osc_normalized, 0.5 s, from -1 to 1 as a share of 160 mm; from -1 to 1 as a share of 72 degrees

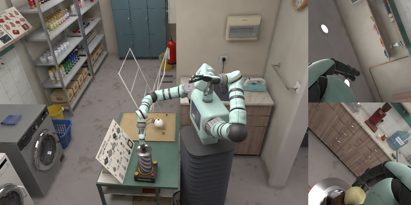R 439 32 1177, 0 -1 -100, 30 95 -1, 25, tips 13 21 104, 20 58 105, 5 59 105. L 155 257 1711, 81 54 -21, -58 69 -44, 81, tips 13 10 103, 18 -89 104, 3 -90 105. Base. Camera 511 1226 2340, -11 -81 -57, -98 18 -6

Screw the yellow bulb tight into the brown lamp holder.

[-0.003, 0.005, -0.005, -0.001, 0.003, -0.775, 0.75, 0.000, 0.000, 0.000, 0.000, 0.000, 0.000, 0.000, 0.000, 0.000, 0.000, 0.005, -0.002, 0.000, 0.000, 0.000, -1.00, 0.000, 0.000, 0.000, 0.000, 0.000, 0.000, 0.000, 0.000, 0.000, 0.000, 0.000, 0.000]
